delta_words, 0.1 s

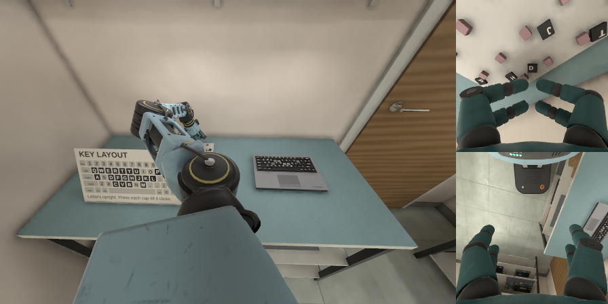R 230 138 -41, 0 100 0, -22 0 98, 112, tips 19 -66 131, 19 66 131, -19 66 131, -19 -66 131. L -172 543 692, 18 96 21, -75 0 66, 9, tips 19 13 109, 19 -12 109, -19 -13 109, -19 12 109. Base. Head 77 42. Camera 1374, 0 68 74, 100 0 0

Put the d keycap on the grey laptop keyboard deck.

R right 0 L down 18 open 1t500499501i500500500m500500500r500500500 B500500500 E500500
